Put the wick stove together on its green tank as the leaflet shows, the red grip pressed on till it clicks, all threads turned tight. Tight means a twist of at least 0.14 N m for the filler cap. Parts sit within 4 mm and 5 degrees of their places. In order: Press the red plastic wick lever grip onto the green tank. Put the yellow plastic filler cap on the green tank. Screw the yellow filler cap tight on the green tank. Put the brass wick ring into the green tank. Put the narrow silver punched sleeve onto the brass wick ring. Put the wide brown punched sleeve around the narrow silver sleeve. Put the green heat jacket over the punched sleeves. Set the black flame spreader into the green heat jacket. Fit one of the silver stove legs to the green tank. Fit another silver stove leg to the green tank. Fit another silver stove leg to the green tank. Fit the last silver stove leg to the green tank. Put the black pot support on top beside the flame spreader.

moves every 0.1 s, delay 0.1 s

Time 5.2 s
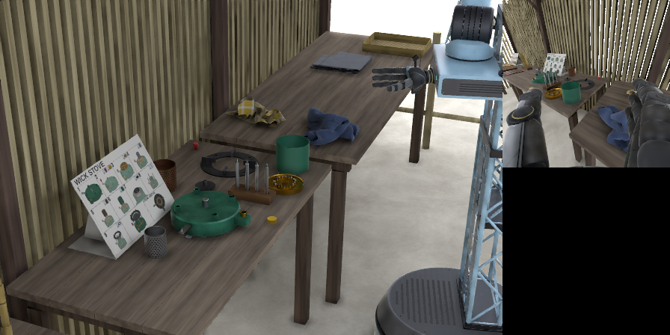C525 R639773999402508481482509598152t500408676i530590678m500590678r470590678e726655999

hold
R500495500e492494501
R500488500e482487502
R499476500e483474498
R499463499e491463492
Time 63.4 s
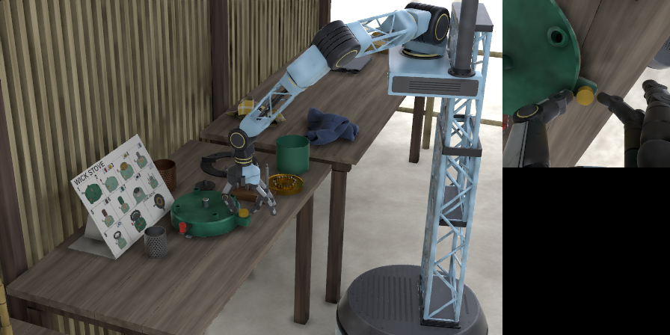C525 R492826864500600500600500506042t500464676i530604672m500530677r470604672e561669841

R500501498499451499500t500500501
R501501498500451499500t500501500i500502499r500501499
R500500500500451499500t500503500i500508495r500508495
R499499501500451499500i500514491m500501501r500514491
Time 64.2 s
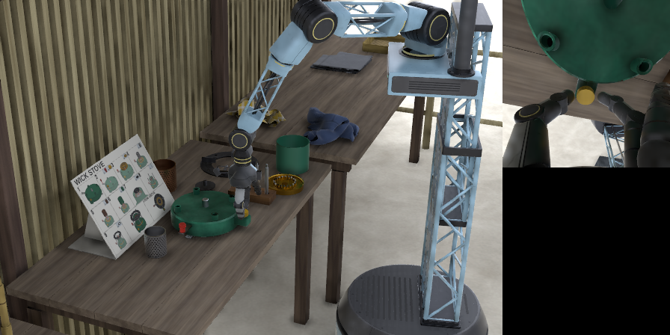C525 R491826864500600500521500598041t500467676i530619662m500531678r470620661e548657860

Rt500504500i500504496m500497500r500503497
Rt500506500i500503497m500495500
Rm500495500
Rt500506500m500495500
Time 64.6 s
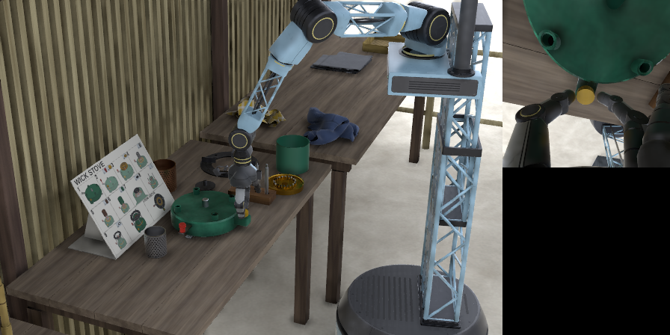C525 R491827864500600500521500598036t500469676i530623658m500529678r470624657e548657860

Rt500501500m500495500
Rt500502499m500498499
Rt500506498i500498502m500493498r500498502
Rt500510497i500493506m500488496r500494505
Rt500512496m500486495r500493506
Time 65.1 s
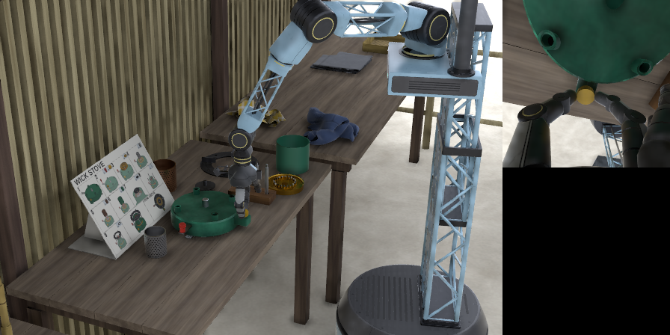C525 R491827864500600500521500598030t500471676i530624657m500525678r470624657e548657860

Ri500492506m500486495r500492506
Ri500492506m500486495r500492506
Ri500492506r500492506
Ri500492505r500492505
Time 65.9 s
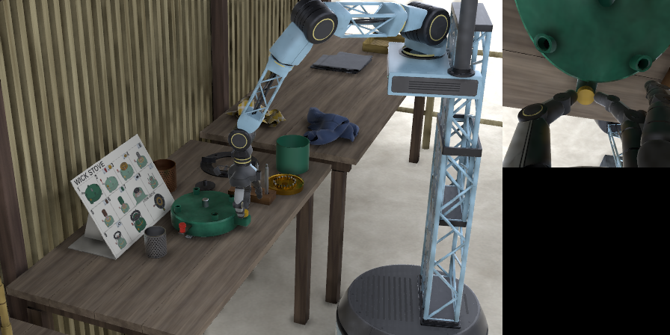C525 R491827864500600500535500594028t500472676i530606671m500524678r470606670e549658858

R501500501501550500500i500494503r500491504
R501500500501549500500
R501500501501549500500e519517474
R501500501501549500500i500498501e530529462
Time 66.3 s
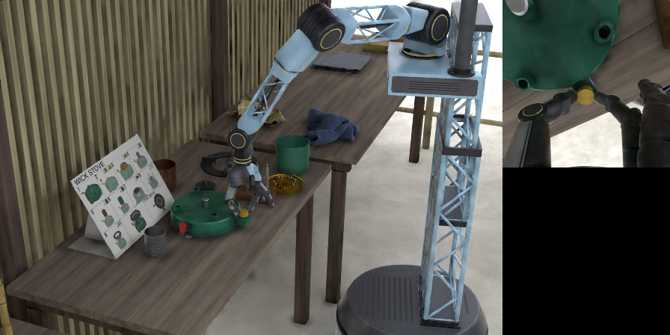C525 R491827864500600500588500547028t500472676i530598675m500524678r470596675e554662850

R501499501501548501500i500498501r500499501e539541455
R500499501501536501500t500505499i500499500m500493498e531535467
R500500501500517501500t500499500i500501499m500499500r500501500
R500501501500504500500m500501500r500500499
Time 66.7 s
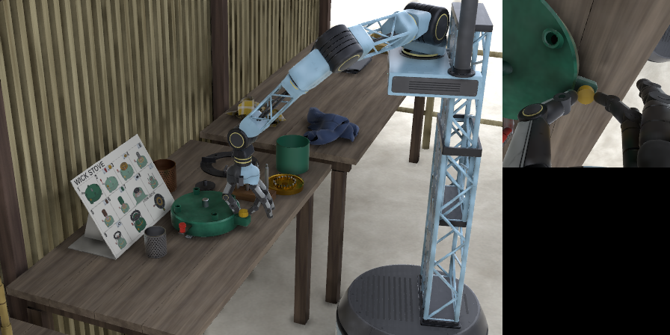C525 R492826864500600500599500485028t500473676i530596676m500524678r470595676e566675835

Rt500498500r500500499
Rt500498500m500500499
Rt500497500m500500499
Rt500494500m500503499
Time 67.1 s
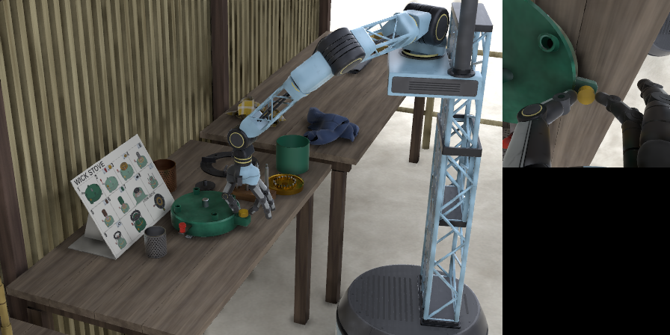C525 R492826864500600500598500481031t500472675i530597675m500526678r470594676e567676835

Rt500493501m500504500
R500500500m500503500
Rt500495501m500501500
R500501501500488500500t500496501e489490510
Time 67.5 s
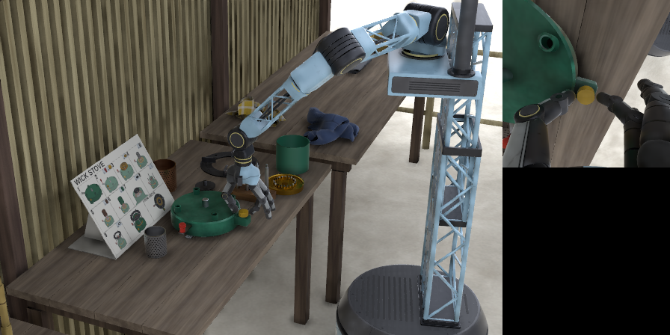C525 R492826864500600500598500481039t500467676i530598675m500529678r470595675e567676835

R501501501500469499500e474471527
R500501501499456499500e462461543
R499501500499452499500e467468541
R500501499499451499500t500499500
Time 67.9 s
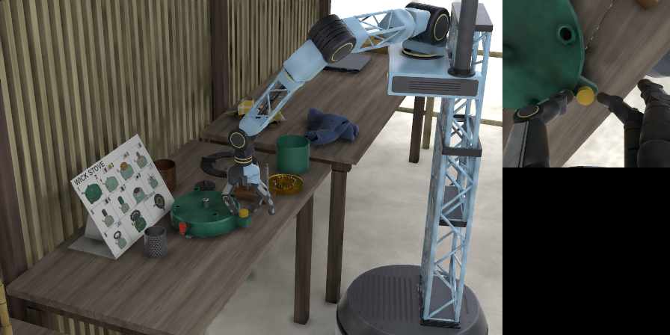C525 R492826865499600500598500518041t500465676i530598675m500529677r470595675e558666844

R501501498500451499500
R499500499500451499500t500502500i500508496r500509496
R499499501500451499500t500503500i500517490m500501501r500514493
R499499501499452499500i500520488r500519489
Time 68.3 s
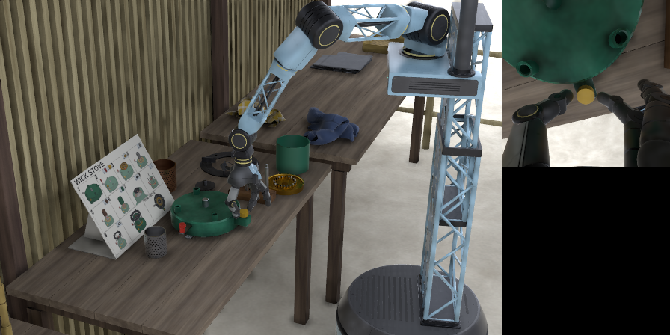C525 R491827864500600500562500578042t500464676i530599674m500529677r470596675e551659854

R499499500499468500500i500517488r500515490
Ri500511491r500516489
R501500500500499500500i500507494
Rt500502500i500505496m500498500r500509494
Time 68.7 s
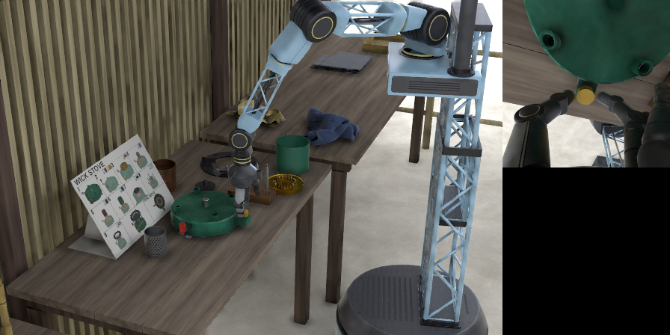C525 R491826864500600500520500598040t500467676i530620661m500531678r470616663e547657860

Rt500505500m500494500
Rt500506500
Rt500505500m500494500
Rt500501500m500494500
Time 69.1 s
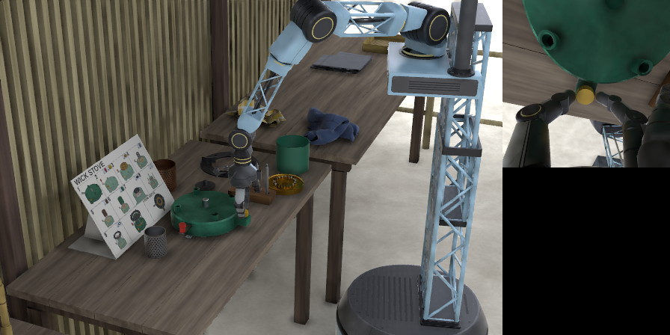C525 R491827864500600500521500598033t500470676i530625657m500526678r470624658e547657860

Rt500503499m500495498r500501499
Rt500507497i500496503m500490496r500498502
Rt500511496i500492507m500486494r500494505
R500500500500502500500i500492507m500487495r500491507
R500500500500519500500t500511497i500492506m500486495r500491507
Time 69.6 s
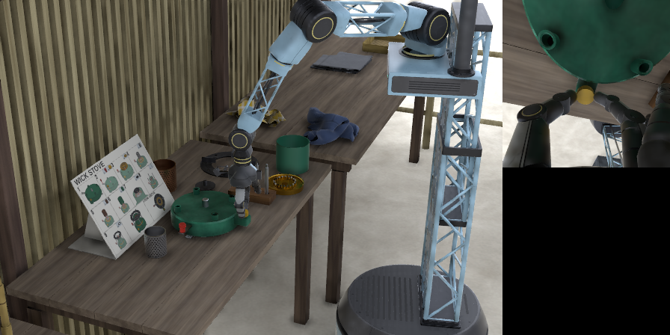C525 R491827864500600500521500598029t500472676i530621660m500523678r470620661e547657860

R501500501500539500500i500492506r500493505
R501499500500549500500t500510497i500493505r500497502
R501499500501550500500i500492505
R501500500501549500500
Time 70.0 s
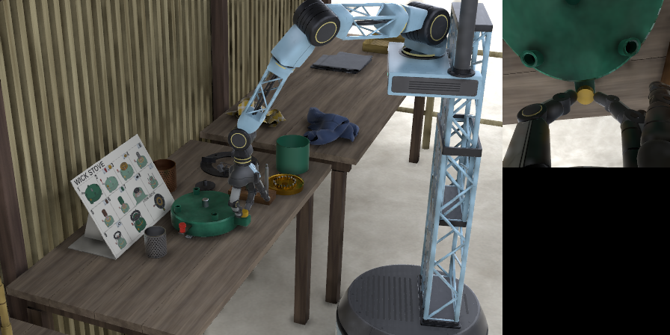C525 R491827864500600500562500578028t500472676i530612667m500523678r470607671e550659856

R501500500501548500500i500494504r500502499e518515475
R501500501501548500500i500494503e527525465
R501500501501548501500e537537456
R500499500501541501500t500506499i500498501m500492498r500501500e535538462
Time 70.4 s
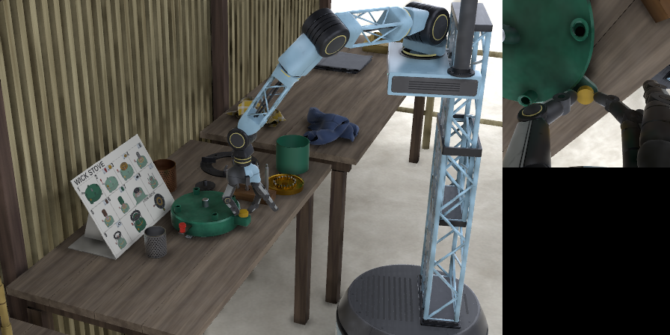C525 R492827864501600500598499518028t500472676i530604672m500523678r470607671e558666845

R499500501500523500500t500501500i500504498m500499500r500499501e521526479
R499500501500507500500t500499500m500501500
hold
Rt500498500m500499499
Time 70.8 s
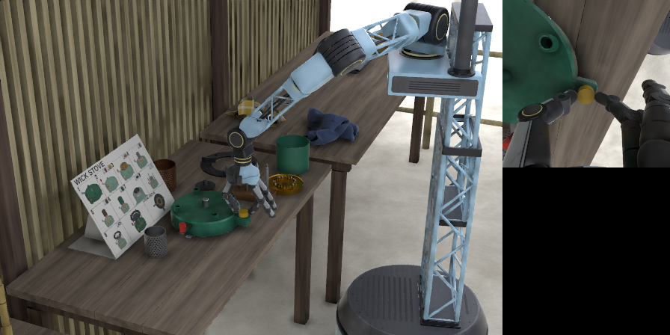C525 R491826864500600500598500480030t500472676i530604672m500526679r470607671e568676834

Rt500497500m500500499
Rt500495500m500503499
Rt500494500
hold
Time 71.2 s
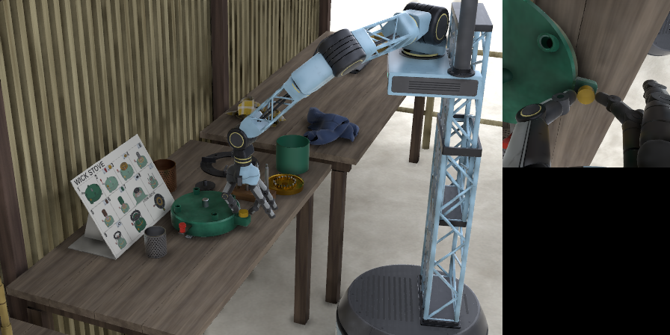C525 R492826864500600500598500480033t500470675i530605672m500527678r470606671e568676834

Rt500496500
R501501500500493500500e494491506
R501501501500475500500e478474522
R501501501500459499500e463461540
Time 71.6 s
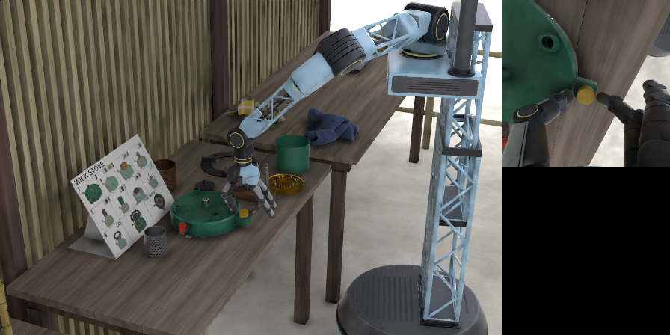C525 R492826864500600500599500484040t500465675i530605672m500529677r470606671e567675835

R499500501499452499500e463464544
R499500499499451499500t500500501e474477534
R500500498500451499500t500501501
R500500499500452499500i500504498r500503498
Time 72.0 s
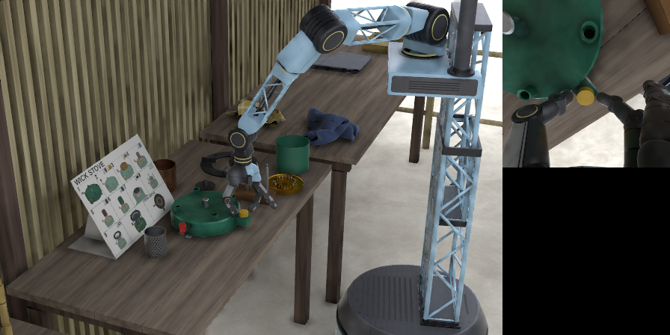C525 R491827865500600500588500547041t500465675i530605672m500529677r470606671e554662850

R499500501499451499500t500503500i500511492m500501501r500510493
R499500501499451500500i500512492r500513490
R499500500499463500500i500511491m500501501r500512491
R501502499500482500500t500501500i500510492m500501500r500509492
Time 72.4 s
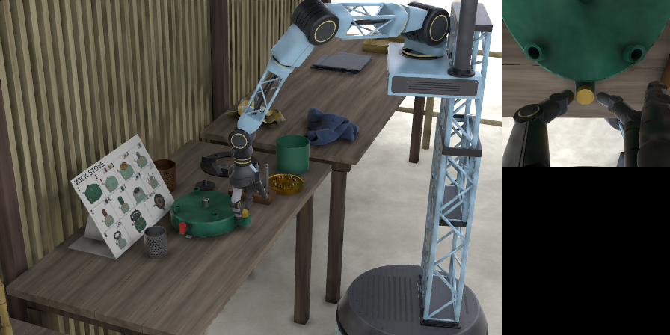C525 R491827864500600500535500593040t500466676i530612668m500530678r470614666e548658859

R501503500i500509493r500509492
Ri500509492r500505496
Ri500505496r500503497
Ri500503497r500505496
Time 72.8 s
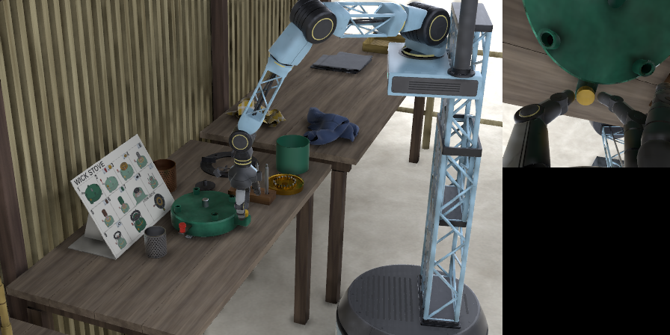C525 R491828864500600501520499598040t500467676i530621660m500530678r470620661e547658860

R500500500
Rt500504500m500496500
Rt500507500m500493500
Rt500510500m500490500
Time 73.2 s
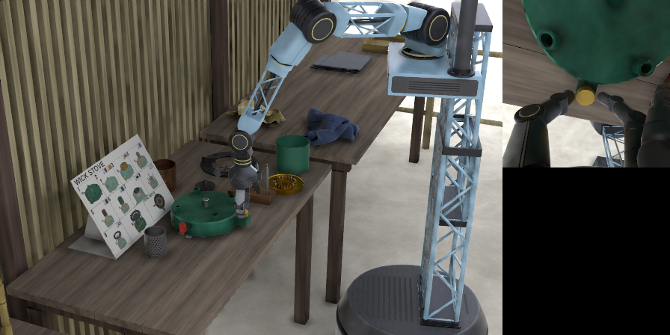C525 R491828864500600500520500598039t500468676i530621660m500530678r470624657e547658860

Rt500503499i500503497m500495499r500499500
Rt500510496i500501499m500486494r500496503
Rt500518493i500497502m500473488r500493506
Rt500523491i500494505m500468485r500492506
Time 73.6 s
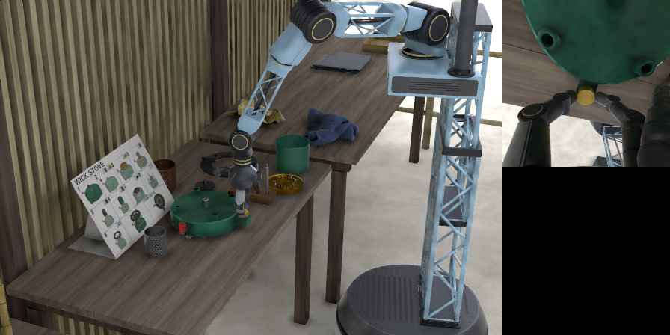C525 R491828864500600500520500598030t500472676i530620661m500524678r470623658e547658860

Ri500493505r500492506
R500499501500504500500t500524491i500495504m500467485r500492506
R500499501500509500500i500496503r500492505
R500499501500513500500i500495503r500492505
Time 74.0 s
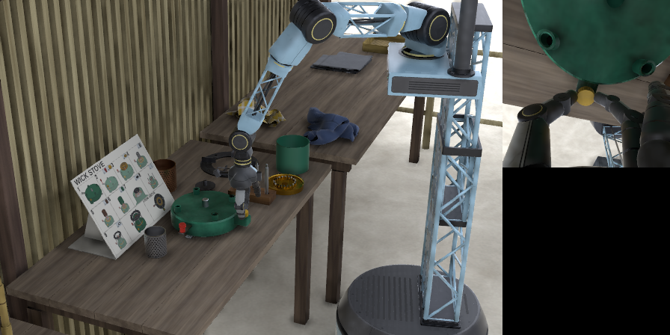C525 R491828864500600500522500598027t500473675i530612668m500523677r470614665e547658860

R500499501500514500500i500497502r500492505
R500499501500514500500r500492505
R501499501500514500500i500497502r500492505
R501499501500515500500i500497502r500491504
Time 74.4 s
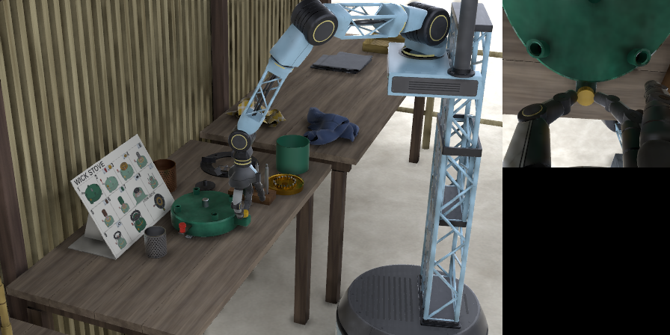C525 R491828864500600500540500591027t500473675i530608670m500523677r470604671e548659858

R500499501500515500500
R500499501500514500500
R501499501501514500500r500498501
R501499500501514500500
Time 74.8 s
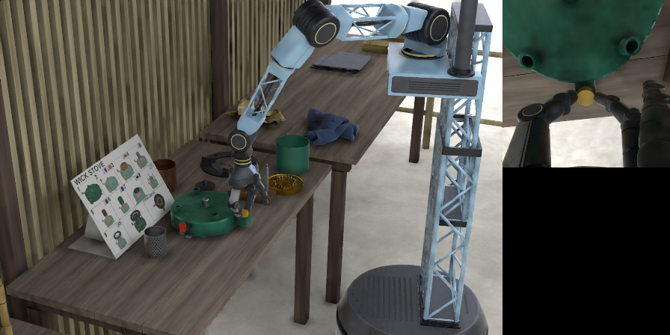C525 R491828864500600500558500581027t500473675i530605672m500523677r470595675e550660856

R501499500500514500500
R501499501500512500500
R500499501500509500500
R500499501500506500500
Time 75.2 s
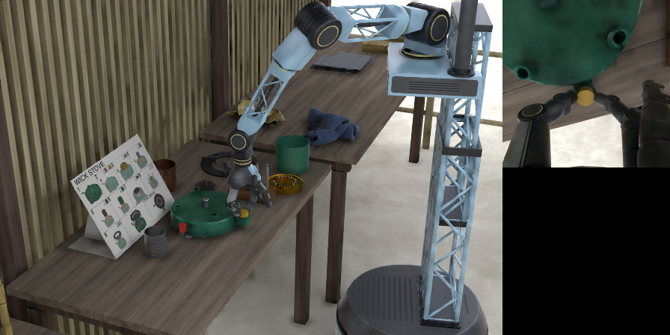C525 R491828864500600500573500569027t500473675i530605672m500523677r470595676e551661854

R501499500500505500500
R500500500500498500500
hold
hold
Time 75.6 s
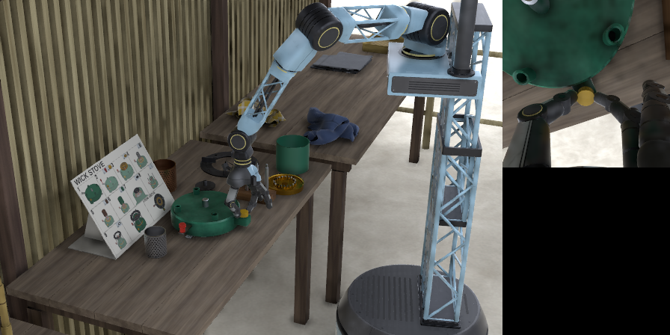C525 R491828864500600500575500566027t500473675i530605672m500523677r470594676e552661853

R500499501500501500500
hold
Rt500512496m500483494
Rt500501500m500499500
